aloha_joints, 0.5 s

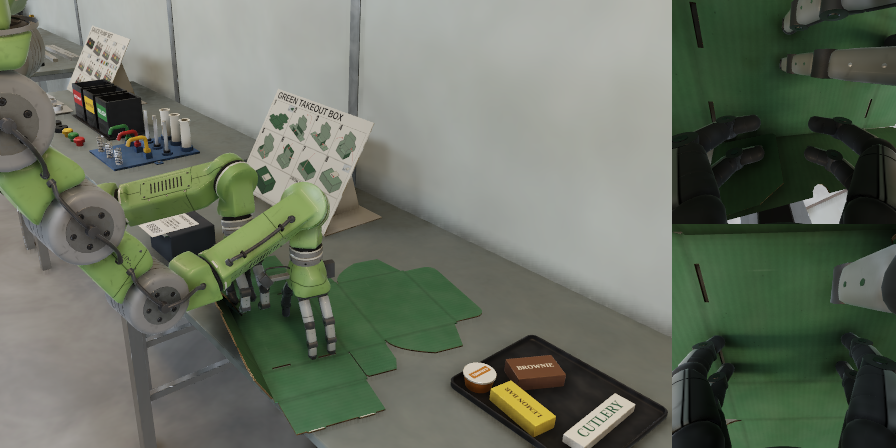R joints -19 26 -8 89 130 134 59, 517 -44 814, 2 1 -100, 0 100 1, 126, tips 19 -73 145, 18 72 146, -18 71 146, -18 -71 147. L joints -16 -25 60 69 152 122 -112, 426 34 835, 1 -25 -97, 3 -97 26, 46, tips 18 31 130, 18 -31 131, -18 -29 130, -18 31 131. Torso joints 726. Base. Camera 151 -1023 1522, 36 83 -42, 92 -39 1
[-0.281, -0.434, 1.040, 1.196, 2.657, 2.126, -1.948, 0.37, 0.018, 0.031, 0.130, 0.018, -0.031, 0.131, -0.018, -0.029, 0.130, -0.018, 0.031, 0.131, -0.335, 0.451, -0.139, 1.548, 2.274, 2.341, 1.036, 1.00, 0.019, -0.073, 0.145, 0.018, 0.072, 0.146, -0.018, 0.071, 0.146, -0.018, -0.071, 0.147, 0.726, 0.000, 0.000, 0.000]

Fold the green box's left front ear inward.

[-0.131, -0.449, 1.100, 1.141, 2.535, 2.203, -2.146, 0.36, 0.018, 0.031, 0.130, 0.018, -0.031, 0.131, -0.018, -0.031, 0.130, -0.018, 0.031, 0.131, -0.333, 0.445, -0.159, 1.525, 2.317, 2.276, 1.068, 0.91, 0.018, -0.069, 0.147, 0.018, 0.070, 0.147, -0.018, 0.070, 0.147, -0.018, -0.069, 0.147, 0.724, 0.000, 0.000, -0.001]
